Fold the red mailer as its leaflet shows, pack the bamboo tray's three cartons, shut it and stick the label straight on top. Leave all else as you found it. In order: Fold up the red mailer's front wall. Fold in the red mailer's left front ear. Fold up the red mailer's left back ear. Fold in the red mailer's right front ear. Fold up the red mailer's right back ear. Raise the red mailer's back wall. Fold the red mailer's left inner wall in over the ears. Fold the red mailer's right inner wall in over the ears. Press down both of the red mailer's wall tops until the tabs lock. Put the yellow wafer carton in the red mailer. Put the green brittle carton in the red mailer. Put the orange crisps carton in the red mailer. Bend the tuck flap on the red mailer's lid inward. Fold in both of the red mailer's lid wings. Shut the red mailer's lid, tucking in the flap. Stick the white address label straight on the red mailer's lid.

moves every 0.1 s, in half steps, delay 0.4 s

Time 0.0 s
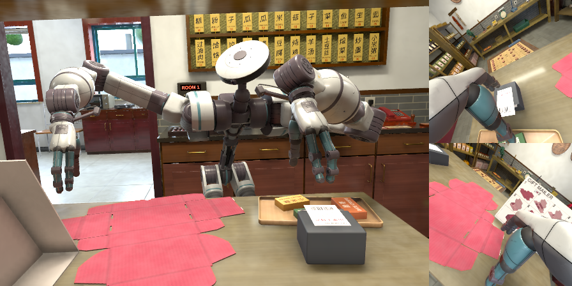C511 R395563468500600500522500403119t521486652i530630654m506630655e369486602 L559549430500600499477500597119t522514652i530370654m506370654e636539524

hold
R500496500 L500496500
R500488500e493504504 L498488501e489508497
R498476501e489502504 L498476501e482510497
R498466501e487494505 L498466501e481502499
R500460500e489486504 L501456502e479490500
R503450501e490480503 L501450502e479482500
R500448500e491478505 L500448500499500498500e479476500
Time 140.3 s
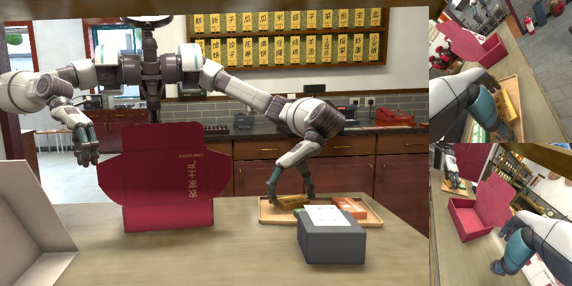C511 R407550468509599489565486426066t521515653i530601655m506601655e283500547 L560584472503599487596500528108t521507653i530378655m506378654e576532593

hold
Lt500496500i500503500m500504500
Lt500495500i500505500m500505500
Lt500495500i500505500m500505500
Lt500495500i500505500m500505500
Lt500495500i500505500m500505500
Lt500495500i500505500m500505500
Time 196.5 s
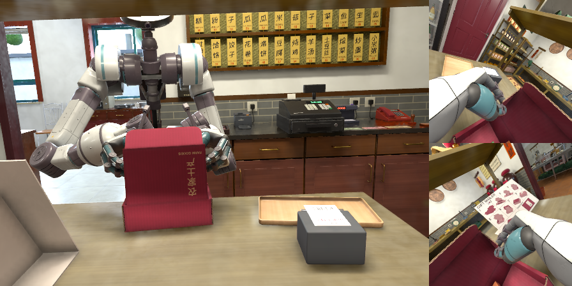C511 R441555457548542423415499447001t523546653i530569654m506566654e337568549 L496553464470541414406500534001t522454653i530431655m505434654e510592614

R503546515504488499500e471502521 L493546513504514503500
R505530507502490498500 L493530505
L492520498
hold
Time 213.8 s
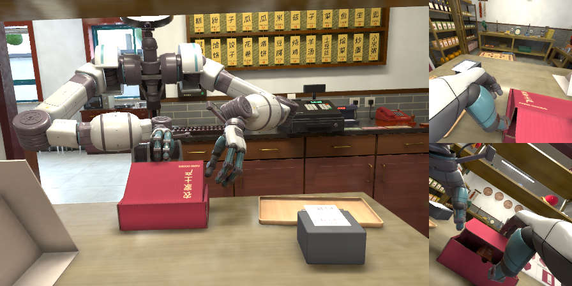C511 R462560486506572431507431428095t521500653i530616655m506616655e344533518 L503563468449582474454500589060t521482653i530402655m506402654e580532603

R502472488528508502500t500505500i500496500m500495500e515484489 L500516498
R501476486528506502500t500502500i501500500m500500499 L498514500
R499476484530504502500t500506500i500496500m500498499 L496510501
R500478482533502501500t500502500i500498500m500497500 L498512502
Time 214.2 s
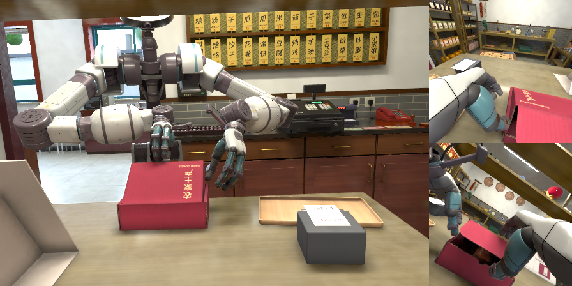C511 R462556485503581442502442419082t522507653i530608655m506609655e346532516 L503567467449582473453500588060t521482653i530402655m506402654e579534603

R501478478535500499500t500503500m500499500
R499480473537500499500t500508500i500495500m500496500e504484491 L498508500
R500486469539500500500t500499500i500499500m500499500e506482489
R501490467537500499500t500498500
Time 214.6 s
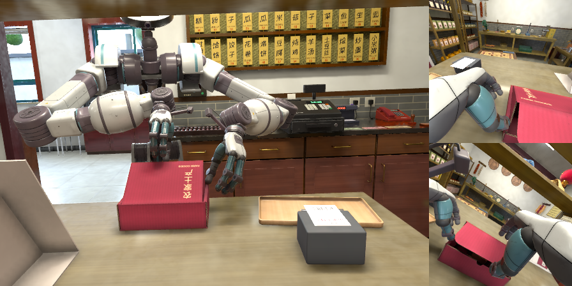C511 R462552483500591458500458409077t522510653i530607655m506607654e348529515 L502569467449582473453500588059t521482653i530402655m506402654e578535604

R499496465535498501500 Lt499501501
R497500465531498500500
R497504463531500498500 Lt498501501
R497508465527500497500 Lt498502500
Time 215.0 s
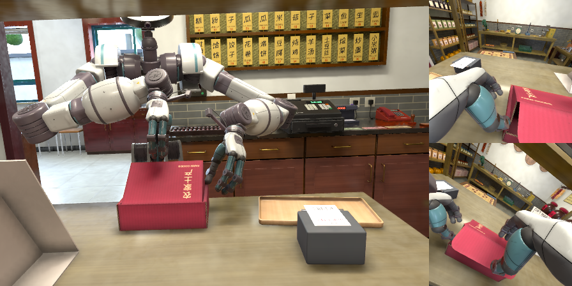C511 R462548479500599487499487401068t522515653i530603655m506604654e350526513 L502569467449582474453500589059t522482653i530402655m506402654e578535604

R499506475516500499500
Lt497502500
hold
hold
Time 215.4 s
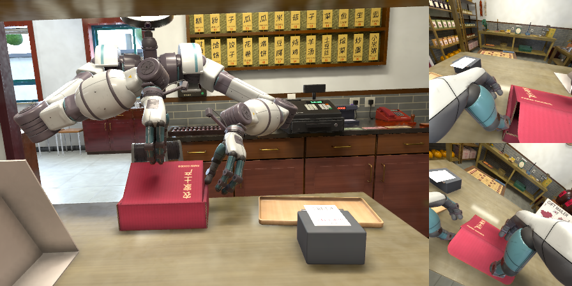C511 R461548472500599511500511401072t521512653i530604655m506604654e352525512 L502569467449582474454499589059t523481654i530402655m506402654e578535604

hold
hold
R501500496
R499500496 Lt497502499
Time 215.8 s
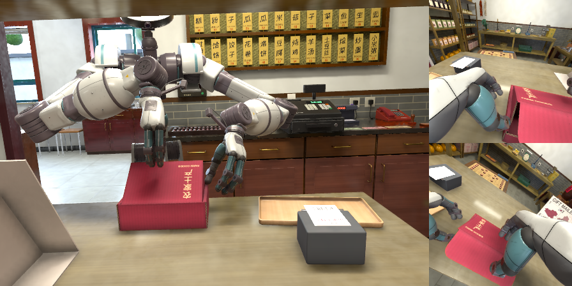C511 R461549471500599516500516401072t521512653i530604655m506604654e353525512 L502569467449582474454499589059t522482654i530402655m506402654e578535604

hold
Lt496502499
hold
hold
R501516515485500501500t500504500i500497500m500497500
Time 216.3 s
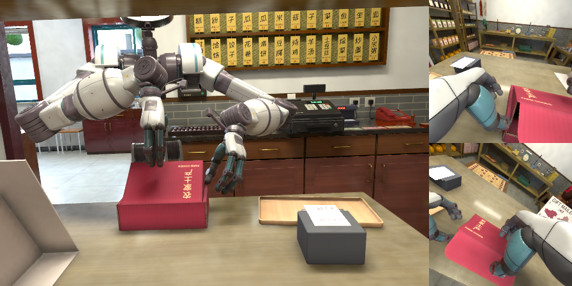C511 R461549470500599515500515401072t521512653i530604655m506604654e353525512 L502569467449582474453499589059t522482654i530402655m506402654e578535604

R501530527469500500500t500507500i500493500m500493500 Lt497502501
R498534528463500501500t500510500i500490500m500490500e475518513
R498526520465500499500t500501500i500499500m499500500e478512510
R500518510469500500500t500505500i500498500m500499500e486508509
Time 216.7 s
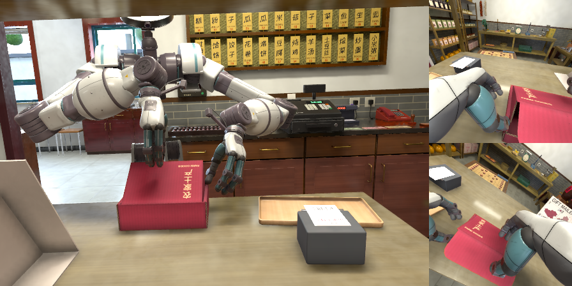C511 R461549470500599515500515401072t521512653i530604655m506604654e353525512 L502569467449582474453499589059t521482653i530402655m506402654e578535604

R501514504471500500500t500499500i500498500m500498500e490510508 Lt498503500
R500510500473500501500t500503500i500495500m500495500e493506507 Lt498504500
R500514498476500499500t500504500i500495500m500495500e493508505
R501510496476500499500t500505500m500497500
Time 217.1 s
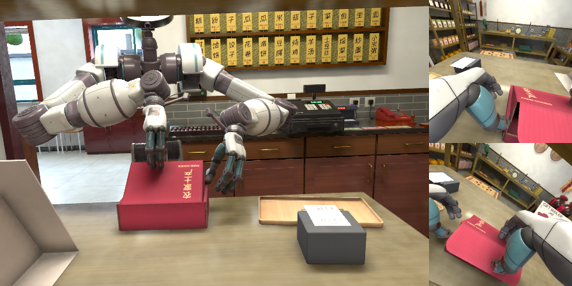C511 R461554474500600492500492400056t522520653i530596655m506596654e348528514 L502569467449582474453499589059t521481653i530402655m506402654e578535603

R499514496476500499500t500503500i500498500m500499500
R499514494475502501500t501509499i500494499m500498499
R501514494477502501500t501514498i500491498m500496499
R502512492480500500500t501513498m500496499
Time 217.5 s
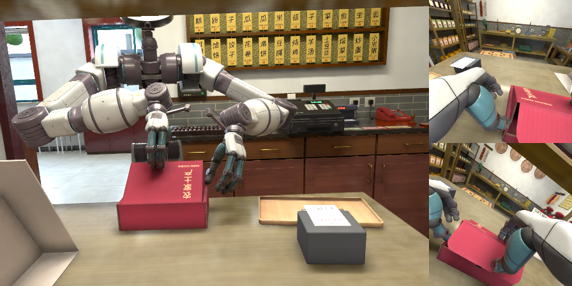C511 R461556474500596472500472404054t521520653i530593655m506594654e347530515 L502569467449582474453499588059t521482653i530402655m506402654e578535604

R500512492480500500500t501506499i500497499m500498500e495502503
R500512488480500500500t501501500i500499500
R500512488482500500500t501499501
R500512490490500500500t501499501i500501501
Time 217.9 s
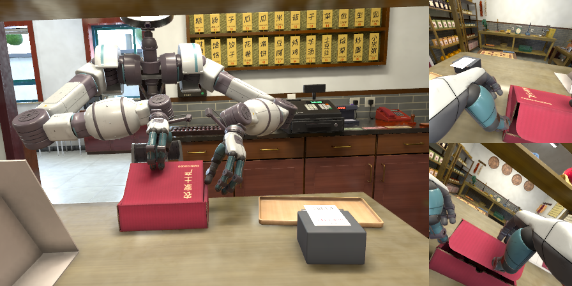C511 R461558473500590456500456410045t521525653i530588654m506591654e346532517 L502569467449582474453499588060t521482653i530402655m506402654e578535604

Rt501499501m500501501
Rt501498501i500505501m500502501
Rt501497500
R501504496498500500500m500502500 Lt498502499
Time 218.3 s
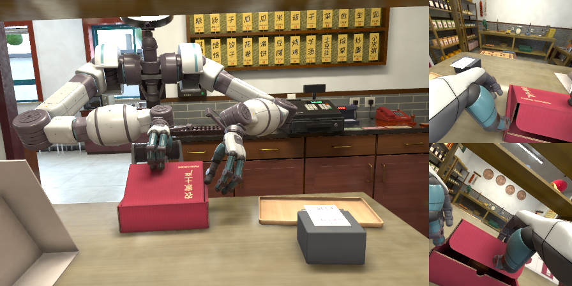C511 R461559471500583444500444417040t521527652i530586654m506589654e345533517 L502569467449582473453500588060t521483653i530402655m506402654e578535604

R499506494496496501500t502498500m500501500
R497508493492492500500
R497512495488492500500 Lt499501500
R496516497486492499500t502501500
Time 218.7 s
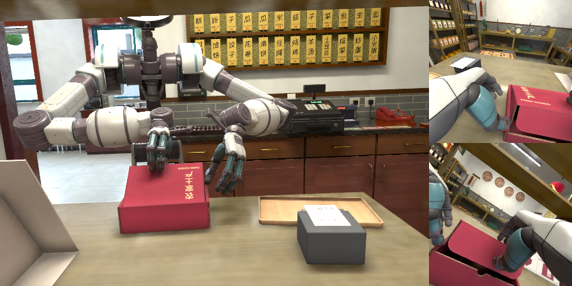C511 R461560470500582443500443418045t520525653i530590655m506591655e345533517 L502569467449582473453500588060t521483653i530402655m506402654e578535604

R498520500480496498500t502501500e491508506
R500522502478498498500
R502522502482500498500 Lt499500501
R500516500490500500500t501501500 Lt499500501
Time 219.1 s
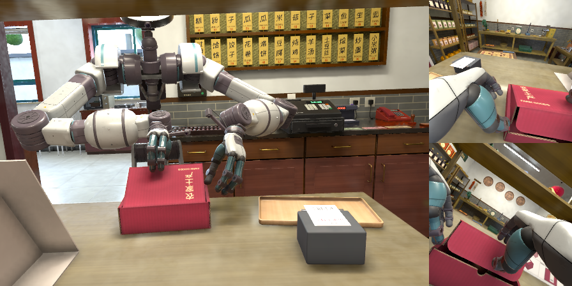C511 R461560470503579438503438422049t521523653i530591655m506592655e343533518 L502569467449582473453500588061t521483653i530402655m506402654e578535604

R500512498494500501500
R498508498
hold
Lt500501500
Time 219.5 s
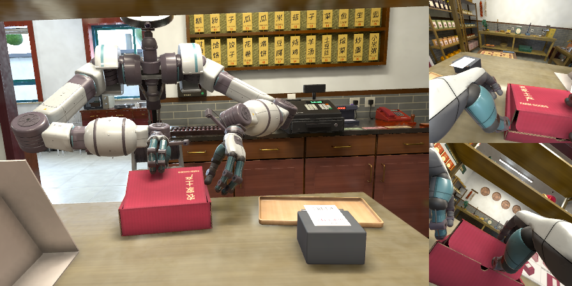C511 R461563470505569428504428431048t522523653i530591655m506592655e341536520 L502569467449582473453500588061t521483653i530402655m506402654e578535604

hold
Rt500500501
R501504496502500500500 L500502500t500499500i500502500m500501500
R502502492514496501500 L504494501t500495500i500505500m500505500
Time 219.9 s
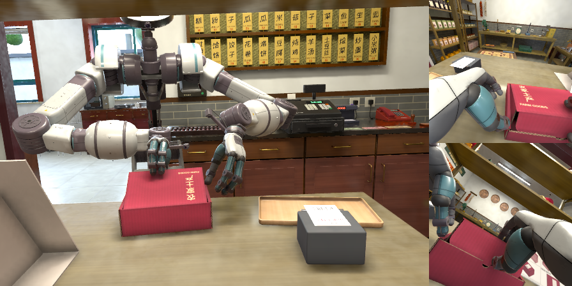C511 R460564471505568426505426433047t522525653i530591655m506592655e341536520 L502569467449582473453500588060t521483654i530402655m506402654e578535604

R503500486528492502500e485476493 L508486500t500491500i500509500m500508500
R503498486534492503500t500499500e484468489 L512480500t500489500i500511500m500511500
R502500488536494503500e490470490 L512480500t500489500i500510500m500511500
R502502492538494504500e494476491 L512482502t500497499i500502500m500501500
R502502492538496504500e498478489 L512482500i500501500m500500501
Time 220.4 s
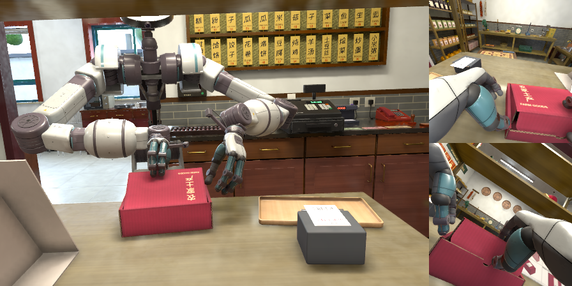C511 R461565470506573431506431428046t522525654i530591655m506592655e341536520 L503569467449582473453500588055t521480654i530405655m506405654e578535604

R501508496540498504500e504482489 L512488500500502498500t500499500i500502500m500502500
R503510496540500506500m500498500e508482489 L512486500498504498500t500499500i500502500m500501500
R503508496540500506500e511482488 L512486502498504498500t501493499i500505499m500503499
R500510498540500504500e513484488 L511486504497506495500t500499500i500501500m500502500
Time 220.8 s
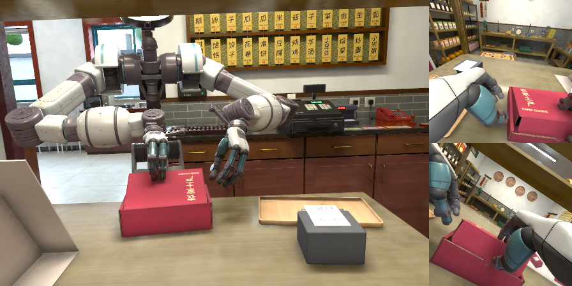C511 R461565468506588453511452413048t522524654i530592655m506593655e339530518 L505564468449582473453500588036t521470653i530414655m506413654e580532605

R500512500540500504500 L511486506497510493500t500498500i500501500m500501500
R500510498538500506500 L513482505495512493500t500495499i500504499m500502499
R500512498534500505500m501498500 L513482507494514491500t500501500i499500500m500501500
R500512498530500504500 L513482509492518488500t500500501i500499500
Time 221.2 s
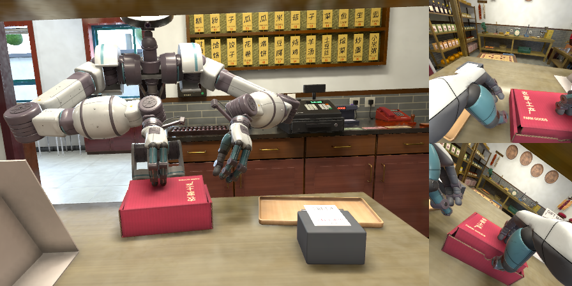C511 R461567469503598479513479403047t522524654i530592655m505592654e340526515 L507562468450583474456502590031t522468653i530418654m506415654e582530606

R500508500520500502500m500499500 L514480511491522486500m500500501
R498504500510500500500m500501500 L516480513491526484500
L513482515489528483500
Rm500501500 L512482513487528483500e517464516
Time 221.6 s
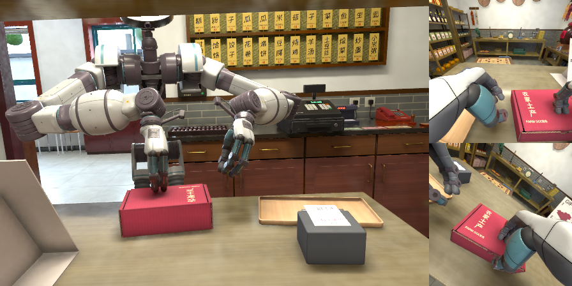C511 R461570470499600505513505401047t522524654i530592655m506591655e343524513 L510558470453585475464508593027t522466652i530419654m506417654e584526608

L511486515488530481500
Ri500498500 L511484515488530481500
L511486515490530482500
L511486515490530482500
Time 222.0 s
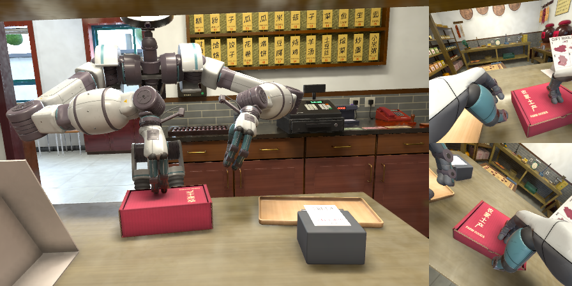C511 R461570470499599512513512402048t522524654i530592655m506592655e345524513 L513554472460588476484519597029t522467654i530417654m506417655e588520611

Ri500498499 L509488514488530481500
Ri500499499 L509490514488530481500
R500502500 L509490514490530482500
L511490515490530480500
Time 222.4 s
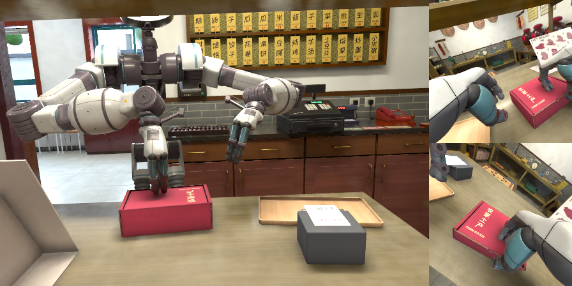C511 R461570470499599512513512401047t522524654i530592655m506592655e345524513 L516551475468592476508528596029t522467654i530417654m506417655e591514614

Ri500501501 L509492514488530479500
L507492514488528481500
L504496509494518489500
Ri500502500
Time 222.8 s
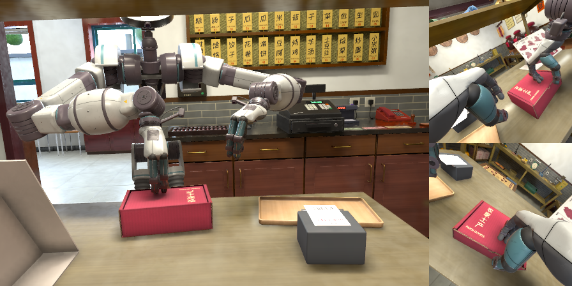C511 R461570470499599512513512402046t522524654i530590654m506592654e345524513 L518549479476593474533533588029t522467654i530417654m506417655e593509617

hold
hold
R500488500t500499500i500503500m500501500 L526502481502486502500t500498499i500501500m500502499
R500474500t500495500i500507501m500504500 L552502464501470504500i500502500
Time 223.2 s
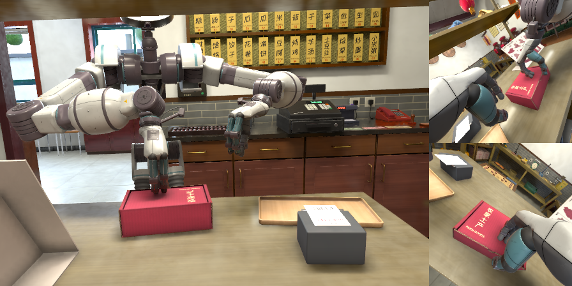C511 R461570470499599512513512401047t522524654i530591655m506592655e345524513 L520547481482594471550534579029t522467654i530417654m506417655e594507618

R500468498t500492500i500509500m500508500e502478492 L565502454501462504500m500501500
R502470500t500489500i500510500m500510500 L565504452502462502500
R500478500t500489500i500510500m500511500 L563504452500462502500
R498490500500498500500t500488500i500510500m500511500 L563508452500462502500e493512482
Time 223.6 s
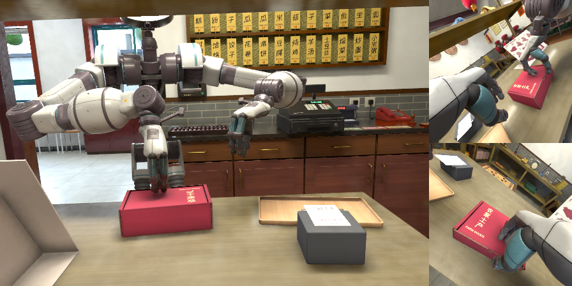C511 R461569470499599512513512402047t522524654i530592654m506592655e345524513 L522548479482594471547534581029t522467654i530417654m506417655e593507618

R496496497t500488500i500511500m500511500 L561508453498462500500
R495496497500496500500t500488500i500511500m500511500 L561508453496462497500
R493500494498492498500t500488500i500511500m500512500 L554510454495466497500
R489500494496488497500t500489500i500510500m500512500 L550512457495468497500
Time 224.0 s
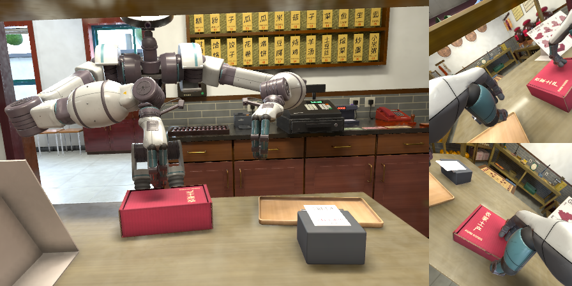C511 R461563470499599512513512401069t522514654i530603655m506602655e345520512 L535548469488594468523534591026t522465653i530419654m506418655e593508616

R484500490496486497500t500489499i500511500m500512500 L539510461493472494500
R480500490496484497500t500491498i500508499m500510500 L532512464491476494500
R476502487495480495500i500505499 L525514468491480492500
R476500487495476493500i500503499 L518518471491482492500
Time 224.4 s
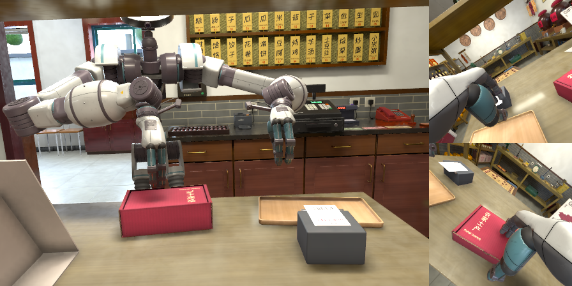C511 R460563469499599511517511402101t521497654i530619655m506618655e343520512 L550550458497593464497536593026t522465653i530419654m506418655e590512611

R471500484495472493500 L509520475486486491500
R469500481493470493500i500501500 L504526478482488490500
R467500481491468492500e442488523 L504534482475490491500
R465500481491466492500e442486523 L504538482471492492500
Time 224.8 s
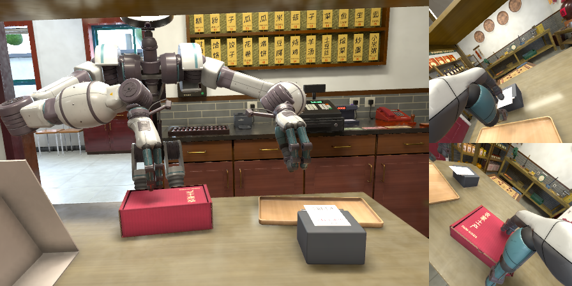C511 R456563467500600507530507405119t521487652i530629654m506630655e336519514 L557553451506591460483540590026t522465653i530419654m506418655e587519606

R463500480493466493500e444486525 L503544486467494491500e466576517
R463502480493466493500 L500546488465494491500
R464500478494466491500 L500544492465496491500
R464504478494464491500 L499548496465498491500
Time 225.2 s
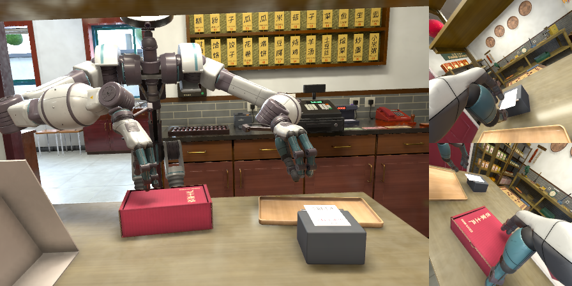C511 R450563463504600503549501413119t521486652i530630653m506630655e325518519 L558557447514586450479551583026t522465653i530419654m506418655e582528605

R464502478492464490500 L500544498468500489500
R464500478491466492500 L498540500473500490500
R462500478493466493500 L500524502483500494500
R462500476493466493500 L500512502
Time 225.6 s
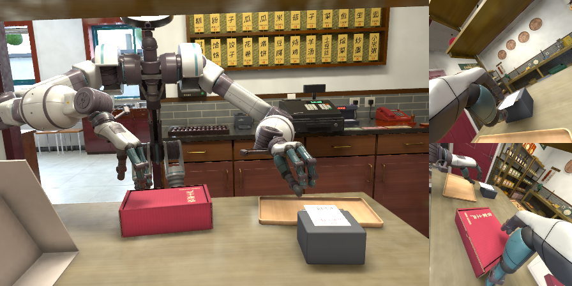C511 R442563458509600499571493430119t521486652i530630654m506630655e314515523 L559566443521569431480572566026t522465653i530419654m506418655e574545609

R462502476491464492500
R462502478491464492500
R462502476493464493500e497508505
R464502478493468493500
